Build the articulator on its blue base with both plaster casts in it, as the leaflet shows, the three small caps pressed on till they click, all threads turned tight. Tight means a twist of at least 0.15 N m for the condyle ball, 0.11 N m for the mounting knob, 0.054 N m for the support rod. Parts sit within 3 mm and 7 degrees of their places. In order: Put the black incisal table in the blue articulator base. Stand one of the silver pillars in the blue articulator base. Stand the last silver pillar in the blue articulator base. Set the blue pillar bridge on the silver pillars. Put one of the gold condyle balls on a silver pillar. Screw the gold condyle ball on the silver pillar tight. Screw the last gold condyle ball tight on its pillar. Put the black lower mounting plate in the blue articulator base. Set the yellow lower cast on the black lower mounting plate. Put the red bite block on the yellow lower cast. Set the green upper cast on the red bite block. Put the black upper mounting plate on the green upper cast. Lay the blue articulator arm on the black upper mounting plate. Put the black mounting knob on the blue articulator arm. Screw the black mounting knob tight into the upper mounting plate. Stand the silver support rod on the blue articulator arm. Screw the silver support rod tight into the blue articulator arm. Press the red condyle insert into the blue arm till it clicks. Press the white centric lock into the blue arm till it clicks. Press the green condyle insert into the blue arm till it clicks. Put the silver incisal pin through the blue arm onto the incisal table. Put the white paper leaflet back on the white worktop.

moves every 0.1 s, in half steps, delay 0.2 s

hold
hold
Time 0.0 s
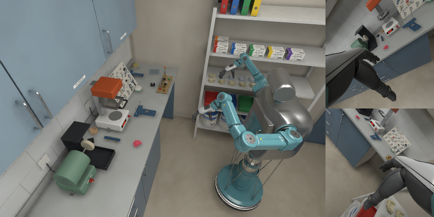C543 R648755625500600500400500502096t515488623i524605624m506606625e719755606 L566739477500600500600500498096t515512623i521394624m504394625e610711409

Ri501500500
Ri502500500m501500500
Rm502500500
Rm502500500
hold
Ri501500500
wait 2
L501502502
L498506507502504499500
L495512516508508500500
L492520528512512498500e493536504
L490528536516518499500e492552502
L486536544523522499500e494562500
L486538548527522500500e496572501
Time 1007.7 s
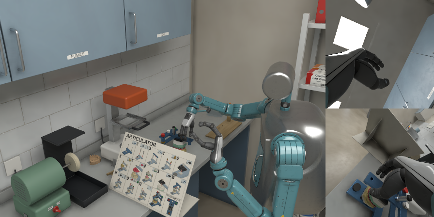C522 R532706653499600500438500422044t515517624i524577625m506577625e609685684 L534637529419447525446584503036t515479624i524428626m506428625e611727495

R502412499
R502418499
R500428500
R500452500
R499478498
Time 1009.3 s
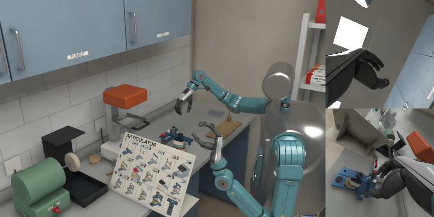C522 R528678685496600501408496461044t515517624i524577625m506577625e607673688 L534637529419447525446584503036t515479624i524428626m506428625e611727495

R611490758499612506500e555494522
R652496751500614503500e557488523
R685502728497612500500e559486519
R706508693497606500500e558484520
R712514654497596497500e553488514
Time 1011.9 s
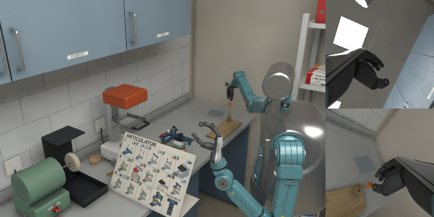C522 R617701784500600500489500599022t516530624i524566625m506566625e635678694 L534637529419447525446584503036t515479624i524428626m506428625e611727495

R503546497
R502542499
R500526500
hold
hold
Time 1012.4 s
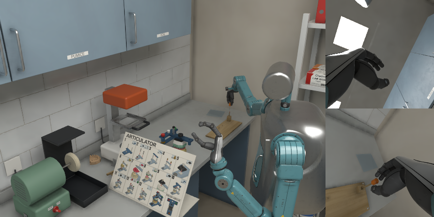C522 R618710783500600500488500599027t515526624i524568626m506568625e635683692 L534637529419447525446584503036t515479624i524428626m506428625e611727495

hold
Rt500506500i500494500m500494500
Rt500511500i500488500m500489500
Rt500506499i500497499m500497499
Rt499500500i500497500m500499500
Rt500499500i500498500m500498500
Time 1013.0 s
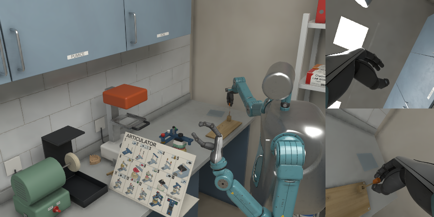C522 R618711783500600500488500599012t515533624i524560626m506560625e635683692 L534637529419447525446584503036t515479624i524428626m506428625e611727495

Rt501509498i499493499m500494499
Rt502518494i498490496m500491496
Rt500499500i500499500m500499500
Rt500507498i500495498m500496499
Rt501516495i499490497m499493497
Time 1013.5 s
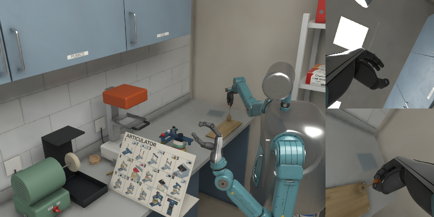C522 R618711783500600500489500599009t515534624i523558625m507558625e635683692 L534637529419447525446584503036t515479624i524428626m506428625e611727495

Rt502523491i498488495m499490495
Rt503521492
R500488500t503521492i497488496m500490496
R500466500
R497438497500498500500
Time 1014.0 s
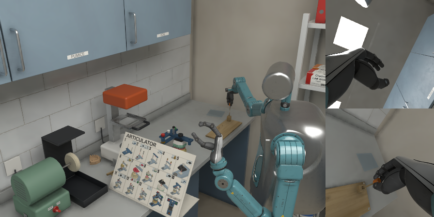C522 R618710783500600500488500599006t515536624i525557625m506557625e635683692 L534637529419447525446584503036t515479624i524428626m506428625e611727495

R493418488500492500500t503519493m499491496
R481418471500482500500t502515495i497491497m499493497
R465438446500470500500t502514495
R450460427498464501500t502513495m500495497
R444476416498460501500t502512496
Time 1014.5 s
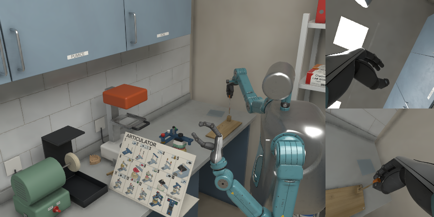C522 R614692777500600501476499597006t515536624i524558626m506556625e635679693 L534637529419447524446584503036t515479624i524428626m506428625e611727495

R444480414498460501500t502511497
R444484414497462500500t502513495i498490496
R443484415497462500500t502515495
R442484413497460500500
R442482413497460500500t503516494i498490496m500494497
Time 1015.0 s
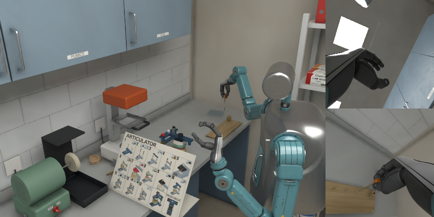C522 R599686754500600501443499582006t515535624i524557626m506557625e631689689 L534637529419447524446584503036t515479624i524428626m506428625e611727495

R443482415498462501500t503517494i498489496m500493497e498510494
R443482415498462501500e521502501
R444484414497460500500e531494506
R444484414497460500500e532486510
R443484412498462501500e530478514
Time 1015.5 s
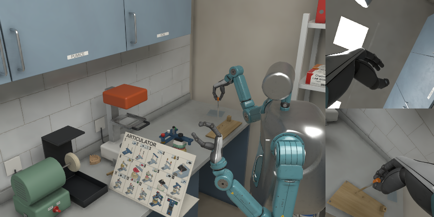C522 R585681730500600501418500557006t515536624i525557626m506557625e633690688 L534637529419447524446584503036t515479624i524428626m506428625e611726495

R442482413498462501500e531470519
R442482413497460503500t503515495e529458523
R443484415496460501500e528446524
R443482412496462501500e523434525
R443482412497462503500e507438521
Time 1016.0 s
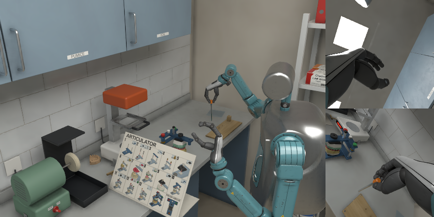C522 R570676707501600501403500524006t515536624i525557626m506557625e641680693 L534637529419447524446584503036t515479624i524428626m506428625e611727495

R442482413497460503500e481450515
R442482413497460503500m500494498e455468508
R440482415497462503500e432492499
R440480415498462501500e411506490
R442480413498462501500t503514495i497490496m499495497e401510480
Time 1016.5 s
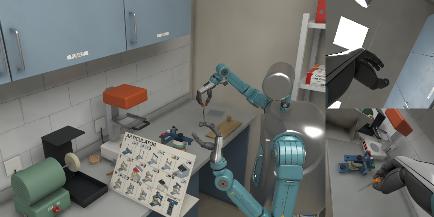C522 R555671683501600501401501489006t515536624i525557626m506556625e633668696 L534637529419447524446584503036t515479624i524428626m506428625e611727495

R443482412498462501500t503513496
R443482412498462501500e410494473
R446486415498462501500t503514495m500495498e426484476
R448492418498464501500t503516495i498489496
R461506434498470501500
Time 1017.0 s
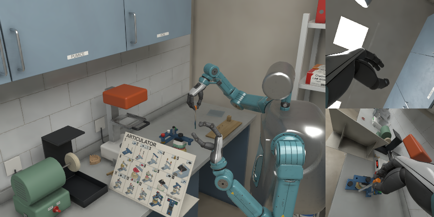C522 R540667659501600500411501454006t515535624i524557626m506556624e608668690 L533637529418447524446584503036t515479624i524428626m506428625e611727495

R479526462498480501500
R494530487500490500500t502515495
R500516497t502513496
R500504500t502512496i497490496m500496498
Rt502511496
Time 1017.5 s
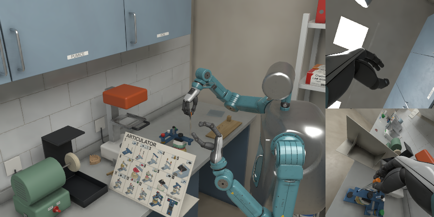C522 R535671650501600500420501440006t515536624i525557626m506556625e602670685 L534637530419447525446584503036t515479624i524428626m506428625e611727495

Ri497491496m500497498
R500506503500500503500i498491497
R499516506498500504500t503514495i498490496m500496498
R499522506t503517494i498488496m500494498
R501524504500500503500t503518493i497487495m500493497
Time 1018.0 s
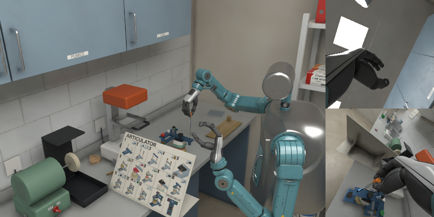C522 R535673650499600500420499440007t515535624i524558626m506557625e603671686 L534637529419447525446584503036t515479624i524428626m506428625e611727495

R500518503
R500508500498500501500t503517494m500494497
R500502500
R500500500
Rt502515494i498488495m500495497
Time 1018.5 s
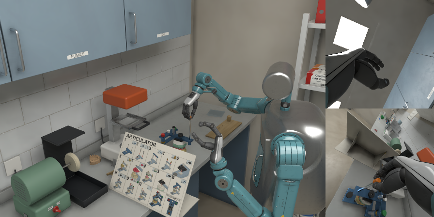C522 R535677651498600499420497440006t515536624i524557626m506556625e606674687 L534637529419447525446584503036t515479624i524428626m506428625e611727495

R500500500t502515495
R500504500500500503500t502514495i497489496m500495498
R502508499t503516495i497489496
R502512499t503517494i497488495m500494497
R500518500
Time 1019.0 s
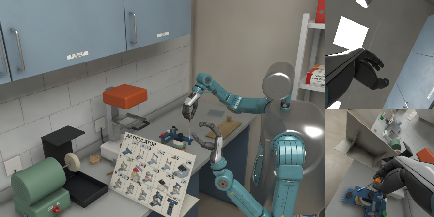C522 R535678651496600498420496440006t515536624i524557626m506557625e607675687 L534637529419447525446584503036t515479624i524428626m506428625e611727495

R498528501t503515494m500494497
R500536500t503515495
R500542500
R500546500t503517494
R500548500
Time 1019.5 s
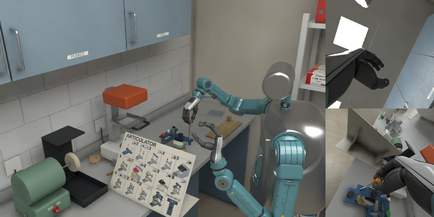C522 R535686651496600499420496440006t515535624i524557625m506556625e610678687 L534637529419447525446584503036t515479624i524428626m506428625e611727495

R502548499
R500548500
R501546502
R501540502
R500530500
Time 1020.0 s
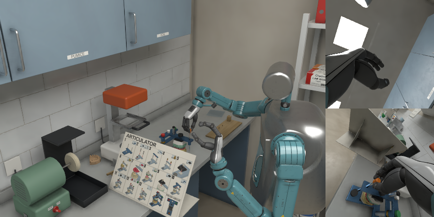C522 R535699651496600498420496440006t515535624i524557625m506556625e615684687 L534637529419447525446584503036t515479624i524428626m506428625e611727495

R500522500
R500514500
R500506500
hold
hold
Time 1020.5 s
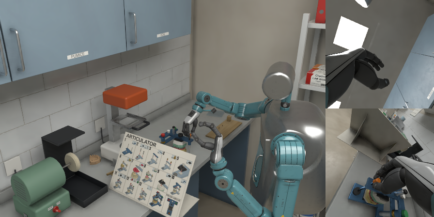C522 R535704651496600499420496440006t515535624i524557625m506556625e617686687 L534637529419447525446584503036t515479624i524428626m506428625e611727495

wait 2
R500500500498500501500
R500504500
R500506500
R500508500
R500508500
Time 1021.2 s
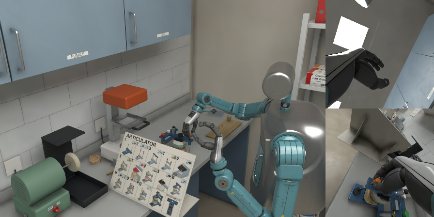C522 R535705651496600498420495440006t515535624i524557625m506556625e618686687 L534637529419447525446584503036t515479624i524428626m506428625e611727495

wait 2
R500504500t502508498i498494498m500497499
Rt500501500i500499500m500499500
Rt500499500i500501500m500501500
Rt500499500i500502500m500502500
Rt500498500i500502500m500503500
Rt500498500i500502500m500503500
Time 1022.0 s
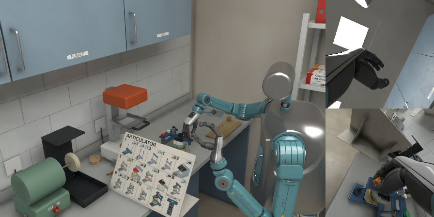C522 R535706651496600498420495440009t515533624i524559626m506557625e618686686 L534637529419447525446584503036t515479624i524428626m506428625e611727495

Rt500492500i500509499m500510500
Rt500494500i500508499m500508500
hold
hold
R500490500
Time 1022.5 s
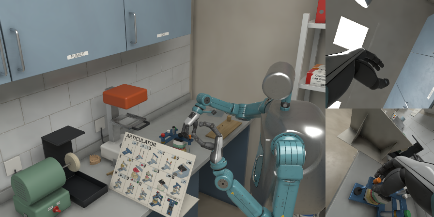C522 R535706651496600498420495440025t515527624i524567625m506567625e618686686 L534637529419447525446584503036t515479624i524428626m506428625e611727495

R500474500
R503458495
R516446484
R530446473
R542460463
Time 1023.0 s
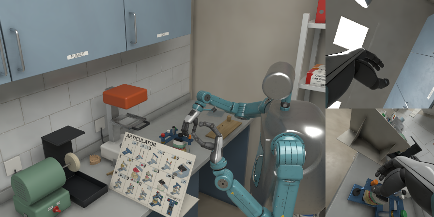C522 R536700650496600498420495440027t515526624i524568625m506567625e616684687 L534637529419447525446584503036t515479624i524428626m506428625e611727495

R544474462
R534484469
R520490481
R509496492
hold
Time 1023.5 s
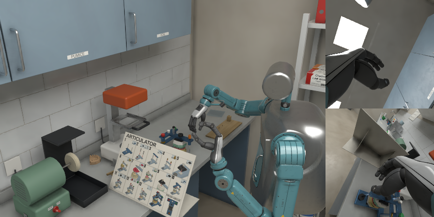C522 R545691641495600498420495441027t515526624i524568625m506567625e618681689 L534637529419447525446584503036t515479624i524428626m506428625e611727495

hold
R502482509t500496500i499503500m500504500
R505460519
R509438529
R509424536
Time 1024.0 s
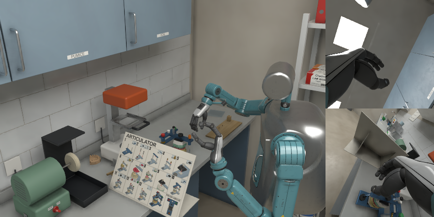C522 R547687643496600498420495440032t515524624i524570625m506570625e618679690 L534637529419447525446584503036t515479624i524428626m506428625e611727495

R509426536
R509438529
R506464516
hold
hold
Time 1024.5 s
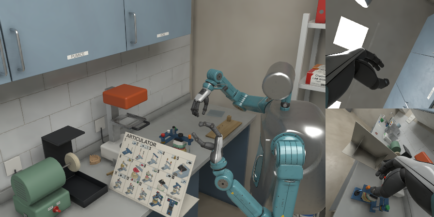C522 R549670651496600498420495440034t515522624i523571625m506571625e615671692 L534637529419447524446584503036t515479624i524428626m506428625e611727495

hold
R500500500
hold
R499500498499502498500
R496502495499504496500
R495502491496506493500e492492499
R493504488495508488500e489488499
R492504484494512484500e483484498
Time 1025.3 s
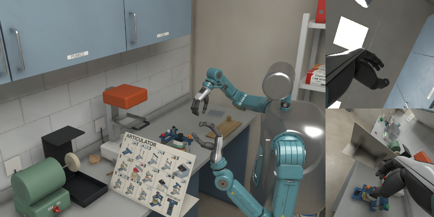C522 R548670650498600497419497442034t515522624i523571625m506571625e614670692 L534637529419447525446584503036t515479624i524428626m506428625e611727495

R488504479492518481500e479480497
R484506477492522478500e476474496
R484506477492526475500e476468496
R484508477496530473500e475464495
R482508481497536471500e474460493
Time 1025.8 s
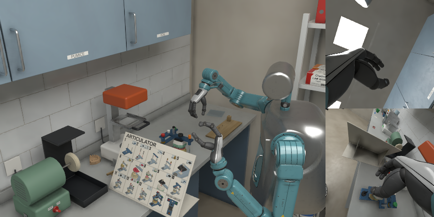C522 R546672645515598490411509455034t515522624i523571625m506571625e608664690 L534637529419447524446584503036t515479624i524428626m506428625e611727495

R482508484500540472500e476454493
R481508490503546472500e478450492
R480506501506552472500e484446493
R479506509508556475500e485446491
R480504519511560478500e490440490
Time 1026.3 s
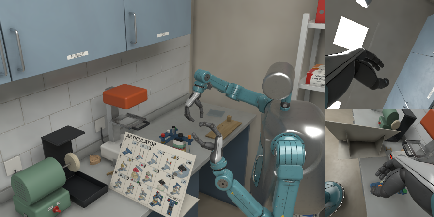C522 R542673640536591480407534491034t515522624i523571625m506571625e602651688 L534637529419447524446584503036t515479624i524428626m506428625e611726495

R480502529513564481500e492440491
R483498540517566486500e497438487
R485494548518568490500e501444489
R486488558518568493500e507446489
R490484563519566498500e511442488
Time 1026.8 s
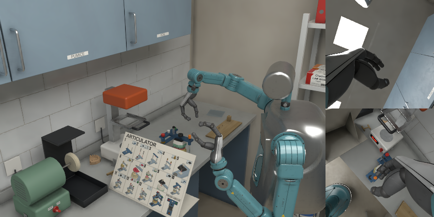C522 R537674647537588469426548547034t515522624i523571625m506571625e600635685 L534637529419447524446584503036t515479624i524428626m506428625e611727495

R495482563518564500500e514448489
R498478564517558504500e515454490
R501476564517554504500e516460492
R504476559515548506500e514466491
R505478550514540507500e512472493
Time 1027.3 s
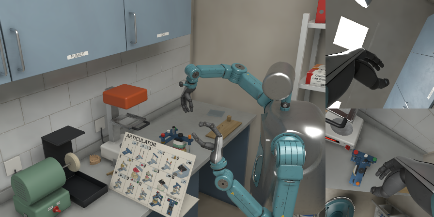C522 R534669664516593466467537587034t515522624i523571625m506571625e604622682 L534637529419447524446584503036t515479624i524428626m506428625e611726495

R506482542511530507500e511476494
R504486530508522504500e509484495
R504492517504514502500e503492497
R502496509
hold
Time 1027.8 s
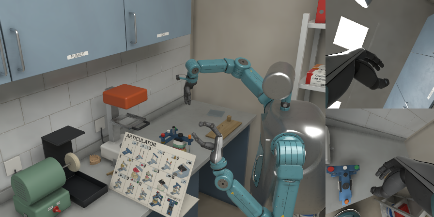C522 R534664676502596472494528596034t515522624i523571625m506571625e606617681 L534637529419447525446584503036t515479624i524428626m506428625e611727495

hold
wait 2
B501503498
B503509495
B504516492
B506522489
